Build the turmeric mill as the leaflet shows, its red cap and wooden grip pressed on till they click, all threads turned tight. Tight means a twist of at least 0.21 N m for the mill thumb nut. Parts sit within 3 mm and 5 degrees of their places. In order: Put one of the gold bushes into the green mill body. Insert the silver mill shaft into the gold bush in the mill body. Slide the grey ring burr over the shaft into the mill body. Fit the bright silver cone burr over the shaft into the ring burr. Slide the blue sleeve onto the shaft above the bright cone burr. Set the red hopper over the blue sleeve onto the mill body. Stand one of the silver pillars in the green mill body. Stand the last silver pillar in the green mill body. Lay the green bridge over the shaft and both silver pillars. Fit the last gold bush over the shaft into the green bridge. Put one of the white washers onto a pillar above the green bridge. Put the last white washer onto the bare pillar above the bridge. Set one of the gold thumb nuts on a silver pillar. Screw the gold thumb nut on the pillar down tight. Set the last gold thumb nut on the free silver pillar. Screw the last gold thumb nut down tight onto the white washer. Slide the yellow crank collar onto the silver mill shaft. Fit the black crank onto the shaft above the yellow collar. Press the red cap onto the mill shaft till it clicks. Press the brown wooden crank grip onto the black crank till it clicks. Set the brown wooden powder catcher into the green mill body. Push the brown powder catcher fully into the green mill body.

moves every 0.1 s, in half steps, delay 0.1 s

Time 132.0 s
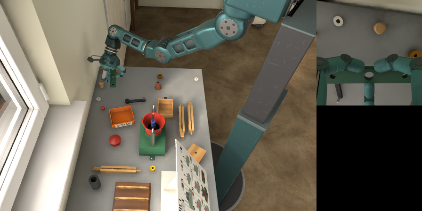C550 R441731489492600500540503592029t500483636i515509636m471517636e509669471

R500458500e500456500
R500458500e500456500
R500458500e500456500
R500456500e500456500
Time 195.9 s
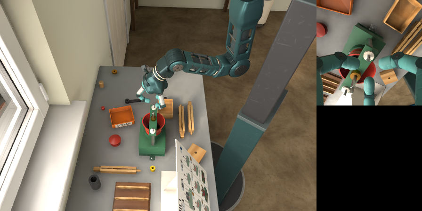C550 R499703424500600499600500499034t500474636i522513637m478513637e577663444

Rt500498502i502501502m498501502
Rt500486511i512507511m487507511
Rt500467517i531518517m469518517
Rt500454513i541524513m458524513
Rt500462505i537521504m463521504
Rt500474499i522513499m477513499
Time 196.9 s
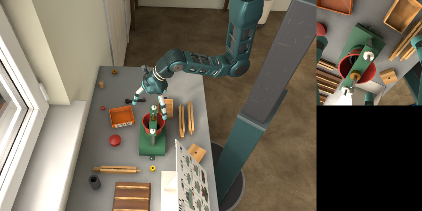C550 R499703424500600499600500499148t500416653i573542653m427542652e577663444

R501482516501508498500t500513500i490495500m510494500
R503480532500514500500t500511500i490494500m510494500
R503492550500522500500t500507499i491495499m509495499
R505508562500528500500t500505500i491495500m510494500
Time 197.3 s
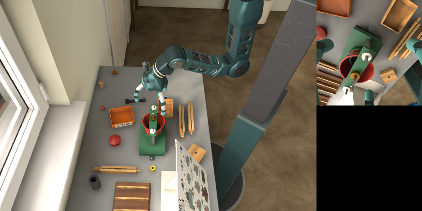C550 R499700427501600499600499494130t500428653i564537653m436537653e577663443

R505518571501530498500t500504500i491495500m510494500
R506524573501532498500t500505500i490494500m511494500
R506528573502534501500t500507500i490494500m510494500
R506530573502534501500t500508500i490494500m510494500
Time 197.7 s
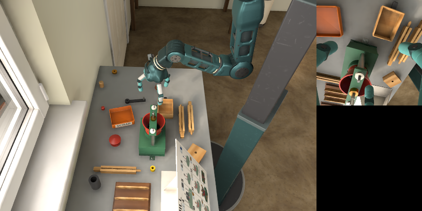C550 R500703441501600498596498474108t500434653i553531653m448530653e580662440

R506532573503534499500t500508500i490494500m510494500
R507532576503534499500t500508500i490494500m510494500
R506534578502534501500t500508500i490494500m510494500
R505534579502534501500t500508500i489494500m510494500
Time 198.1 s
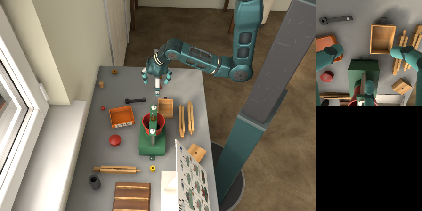C550 R502710458501600498586498448079t500446653i539523653m462522653e579662435

R506534582503534499500t500511500i489494500m510494500
R507536585503532499500t500512500i495497500m505497500
R506538587502532501500t500512500i495497500m504498500
R505538588504530502500t500513500
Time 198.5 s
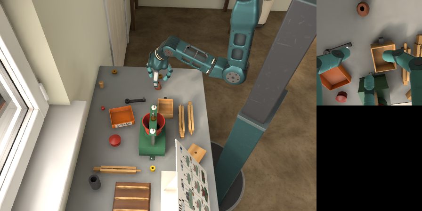C550 R503718475501600498571498430055t500459653i529517653m472516653e573663434

R507536589504530500500t500503499i494497499m506497499
R507536589503528499500t500502500i499499500m501499500
R507538589502526501500t500502500i499499500m501499500
R506538587502522501500t500507499i496498498m504498498
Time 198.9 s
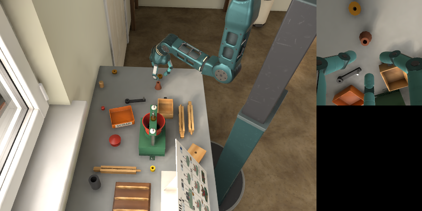C550 R504726493500600499555499416044t500466652i525514652m475514652e564664438

R505540579503520499500t500503500i501501500m499501500
R504540568503516499500
R504540553502512501500
R504536535502508501500
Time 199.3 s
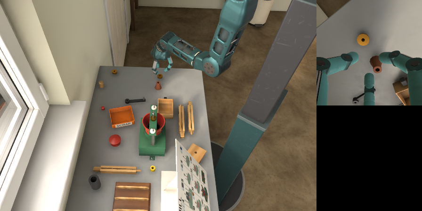C550 R505734509500600500543500410042t500470652i525515652m475515652e556664446

R503532517
R502522505
R499512502500502500500
R499504502
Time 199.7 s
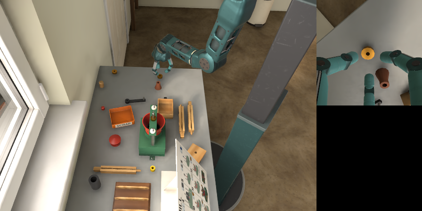C550 R506740512500600500541500409043t500470653i526515652m474515652e554663449

hold
hold
hold
R498518499
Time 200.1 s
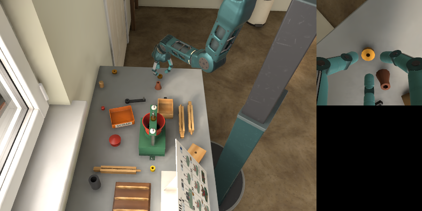C550 R506740513500600500540500408043t500470653i526515652m474515652e554663449

R497534501502498501500
R497540501
R499534502
R499530502
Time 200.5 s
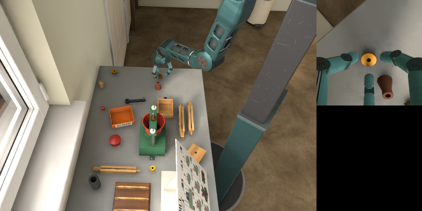C550 R505747513500600500541501409043t500470653i526515652m474515652e552663451

R500524500
R501514498
hold
hold
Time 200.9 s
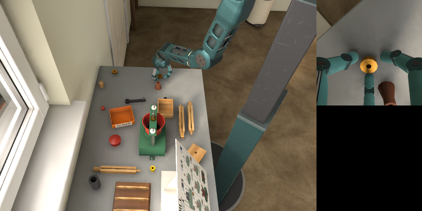C550 R505751513500600501541501409043t500470653i526515652m474515652e551662452

Rt500503500i498499500m502499500
Rt500505500i496498500m504498500
Rt500505500i496497500
Rt500505500i496497500m504498500
Rt500505500i496497500m504498500
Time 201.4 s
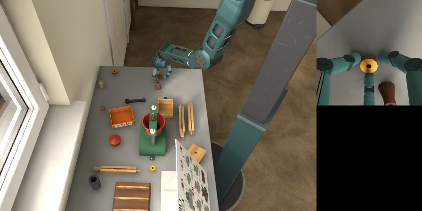C550 R505751513500600501541501409034t500476653i522513652m478513652e551662452

Rt500505500i496497500m504498500
Rt500505500i496497500m504498500
Rt500501500i498499500m504498500
Rt500502499i497498499m502499499
Rt500507497i491495496m507496496
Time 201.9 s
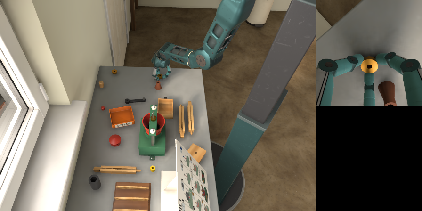C550 R505750513500600501541501409026t500479653i519511653m481511653e551662452

Rt500511495i487492493m511493494
Rt500508496i490494495m509495496
R499496502
R499476502
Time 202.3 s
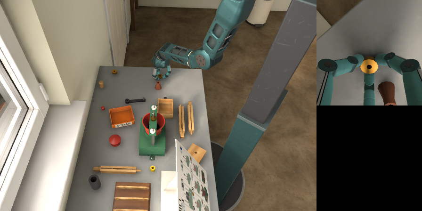C550 R505750513500600501541501409024t500480652i518510652m482510652e551662452

R500454496
R498438471500496500500
R497432446500492500500
R497436421500486500500t500509496i489493494m510494495
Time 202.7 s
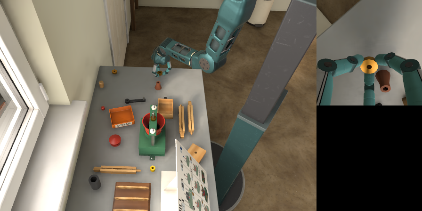C550 R505741509500600501542501409024t500480652i518510652m482510652e555663448

R494444407498484499500t500510496i487492494m512493495
R493452400498480499500t500511496i487492493m512493494
R493452400498478499500
R495452401498476499500m512493494
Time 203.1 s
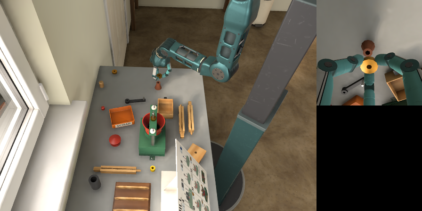C550 R504728488500600501555501416024t500481652i518510652m482510652e568664436

R495452401498474499500t500511495
R493452400498470499500
R493452400500468500500
R492452402500466500500
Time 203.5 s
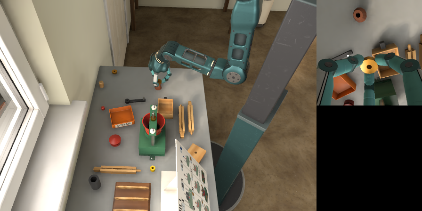C550 R503718468500600502571501429024t500481652i518510652m482510652e578663434

R493452400498464499500
R492450399496462498500
R492452402498462499500
R492452402497462501500
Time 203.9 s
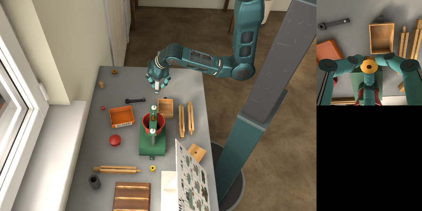C550 R502708448500600502586501450024t500481652i518510652m482510652e582662440

R493452400498460499500
R492452399498460499500
R490452398498462499500
R490452398498464499500
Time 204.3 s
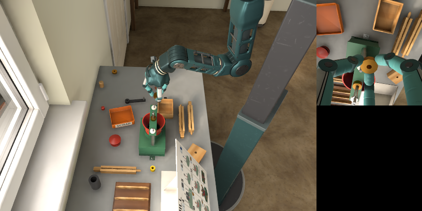C550 R501698427500600502597501475024t500481652i518510652m482510652e576663444

R491456396498464499500
R490470392498466499500
R491488390498468499500
R493506400498472499500
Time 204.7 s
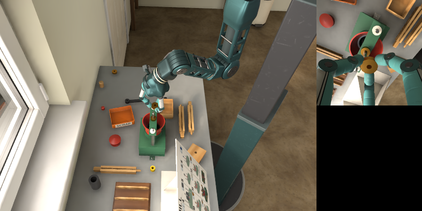C550 R499692409500600501600501496024t500481652i518510652m482510652e567664442

R497518417498478499500
R497526448498488499500
R497528477498494499500
R500522496
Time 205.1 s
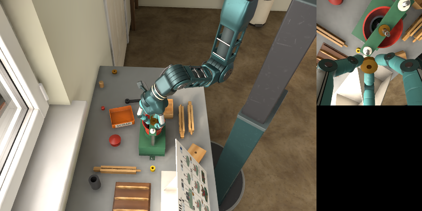C550 R498696394500600501600500510024t500481652i518510652m482510652e560664437

R500512500
hold
hold
Ri488492494m512492494
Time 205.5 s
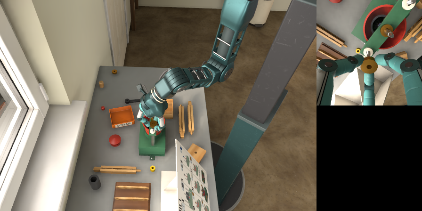C550 R498698394500600501599500510024t500481652i518510652m482510652e561664437

Ri488492494m512492494
R500500500i488492494m512492494
R499510502498500504500t500508497i492494496m507494496
R499518502497500505500i492494496m507494496
R499520502i492494496m507494496
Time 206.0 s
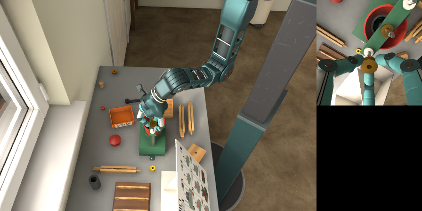C550 R498699394499600500600501510024t500481652i518510652m482510652e562664438

R499516502i492494496m508494496
R499512502i492494496m508494496
Ri492494496m508494496
Ri492494496m507494496
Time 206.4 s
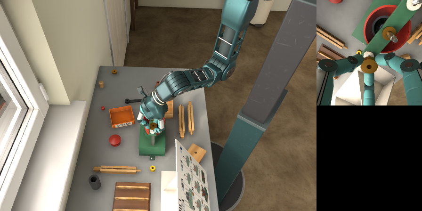C550 R498702394498600500599502510024t500480653i518510652m482510652e563664439

R500498500i492494496m507494496
Ri492493496m507494496
Ri492493496m507494496
Ri492493496m507494496
R498502499i492493496m507494497
R498504499i492493496m507494497
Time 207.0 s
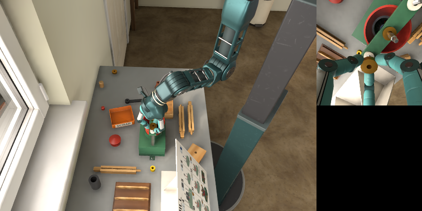C550 R498702394498600500599502510024t500480653i518510652m482510652e563664439

R500506500i492493496m507494497
R500506500i492493496m508493496
R502508501i492493496m508493496
R500508500i492493496m507493496
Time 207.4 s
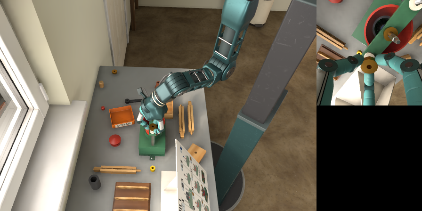C550 R498704394498600500599502510024t500481653i518510652m482510652e563664439

R500510500i492493496m507493496
R500508500t500508496i492493496m507493496
R500504500i492493496m507493496
Ri492493496m507493496
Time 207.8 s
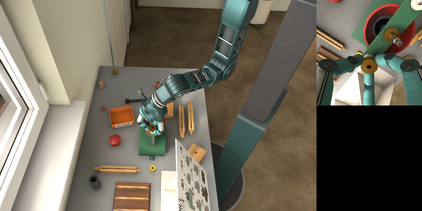C550 R498705394498600500599502510024t500481652i518510652m482510652e563664440

Ri492493496m507493497
Ri492493496m507493497
R500500500t500504498i496497498m504497498
R500502500t500500501i499500500m500500499
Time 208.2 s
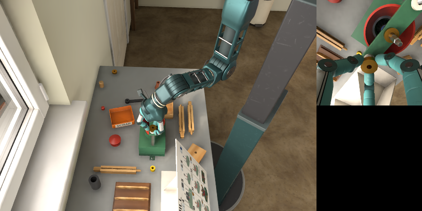C550 R498705394498600500599502510024t500480652i518510652m482511652e563664440

Rt500499500i501500500m499500500
Rt500499500i501501500m499501500
Rt500498499i502501500m498501500
Rt500497500i502501500m498501500
Rt500491500i507504500m493504500
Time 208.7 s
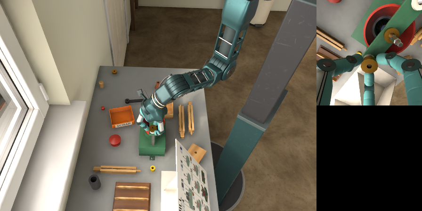C550 R498705394498600500599502510029t500478652i520512653m480512652e563664440

R500500500501500498500
R496502494502500496500t500494500
R491502481
R496502472
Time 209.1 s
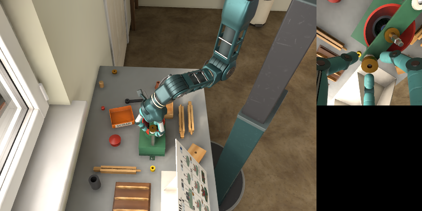C550 R497706393499600500600501510045t500469653i527515653m474515652e561664438

R511502467
R515500463i498499499
R506500454i495497498
R483500457i493496498
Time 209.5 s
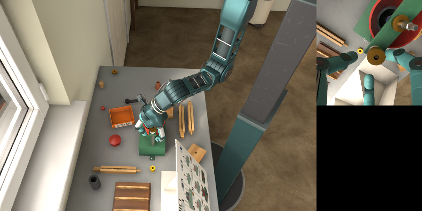C550 R499706387500600501599500510050t500469653i533519654m473515652e559664435

R458498467i491495498
R442498493i490494498
R434498524i489494497
R461502550500498500500i497498499
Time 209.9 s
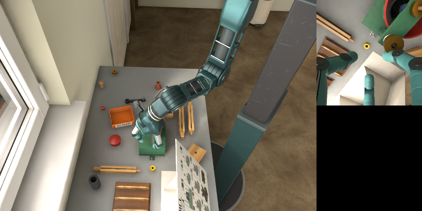C550 R492706382499600501600501509043t500469653i524514652m473516652e554663430

R500502557
R534498542i504502501
R547498517i504502501
R546500491i505503501
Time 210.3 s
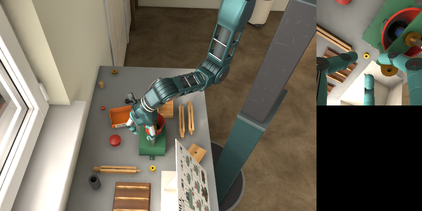C550 R492706392499600500600501510043t500469653i524514652m473515652e559664436

R539502472i502501501
R522502462
R504500453i496498500
R481500456i494496499
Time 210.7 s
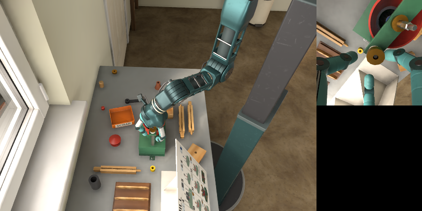C550 R499706387499600501600501510051t500469653i533519654m473515652e559664435

R457498465i491495498
R442498491i490494497
R441500523i492495497
R461502550
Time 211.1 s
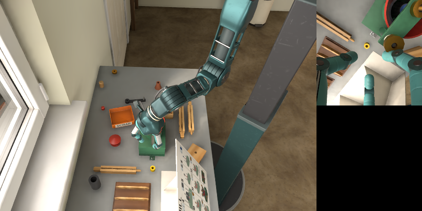C550 R493706382499600501600501509043t500469653i524514651m473516652e554663430

R498502556
R532500541i503502501
R546498515i504502502
R546500491
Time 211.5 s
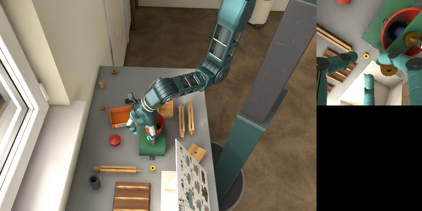C550 R492706392499600500600501510043t500469653i524514651m473516652e559664436

R539502472i502501501
R523502460
R503500451i497498499
R481498456i494497499
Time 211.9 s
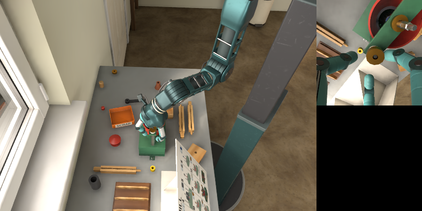C550 R499706387499600501600501510050t500469653i532519654m473516652e559664435

R457498469i493496498
R442498493i491495498
R439500522i491495498
R457500550
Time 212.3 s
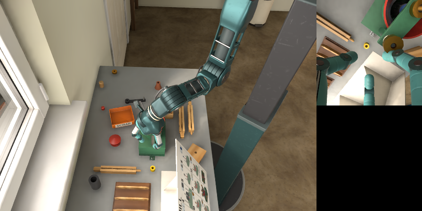C550 R495706381500600500600500509046t500469653i527515652m473516652e555663430

R496502556
R530500540i503502501
R546498515i504502501
R548500491i505503501
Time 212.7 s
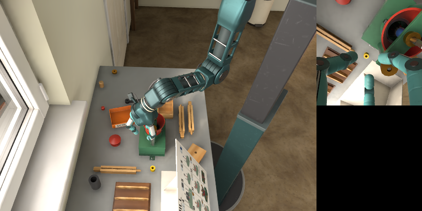C550 R492706392499600500600501510043t500469653i523514652m473516652e559664436

R541502473
R523502460
R503500451i497498499
R480498458i496498499
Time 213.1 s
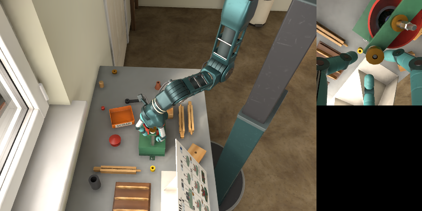C550 R499706387499600501600501510049t500469653i532518653m473516652e559664435

R457498469i493496498
R442498493i492495498
R436498523i490494498
R450500550i493496499
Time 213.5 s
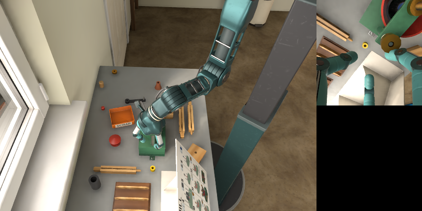C550 R493706382499600501600501508045t500469653i526515652m473516652e554663430

R491504558
R526502543i502501501
R547498517i503502501
R548498491i504502501
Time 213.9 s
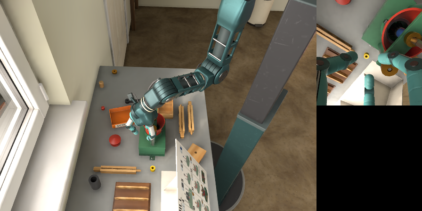C550 R492706392499600500600501509043t500469653i523513652m473516652e559664436

R541500473i503502500
R521500459
R501500450i497498499
R479500455
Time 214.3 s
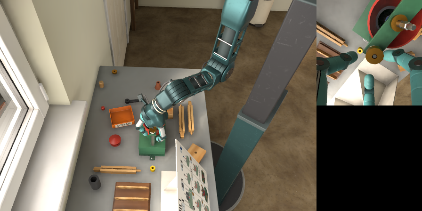C550 R499706387499600501600501510049t500469653i532518653m473516652e559664435

R457498469i493496499
R443498494i492495498
R437498526i492495498
R462504549
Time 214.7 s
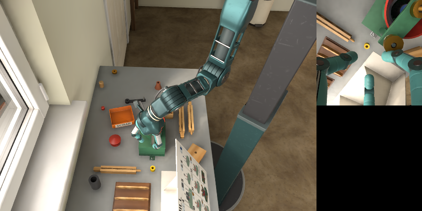C550 R492706382499600501600501509044t500469653i524514651m473516652e554663430

R499502555i501501501
R532500541i503502501
R545498516i503502501
R543500507i504502501
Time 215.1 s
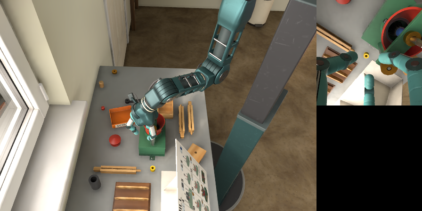C550 R492706392499600500600501510044t500469653i524514652m473516652e559664436

R533504511i502501500
R517506516
R503502512i499500500
hold
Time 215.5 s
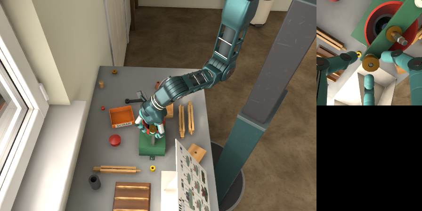C550 R498707394499600500600501510046t500469653i528516652m473516652e563664439

hold
hold
R494498484
R491496472
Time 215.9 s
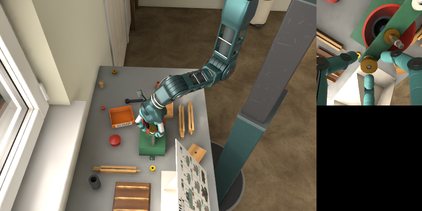C550 R498707394499600500600501510046t500469653i527516652m473516652e562664439

R502498468
R513500466
R510500459
R495500454i494497499
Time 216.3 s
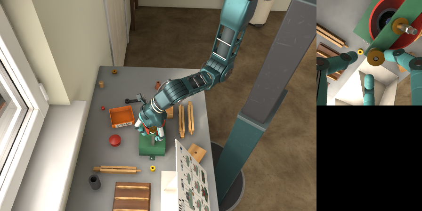C550 R499706388500600501600500510050t500469653i532519654m473516652e559664436

R469500462i492496498
R448500478i490494497
R440500510500500500500
R448502540i495497499
